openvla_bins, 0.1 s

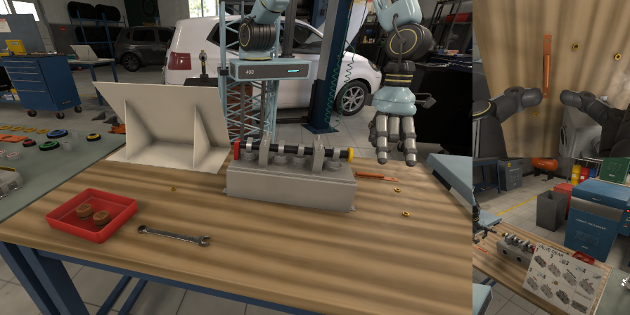R 418 -28 674, -3 92 38, -22 37 -90, 24, tips 0 -25 158, 30 125 157, 0 22 160, -30 121 160. Base. Camera 394, 0 -88 -47

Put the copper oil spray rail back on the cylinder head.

128 136 132 128 128 128 40 128 128 128 128 128 128 128 128 128 128 128 128 128 128 128
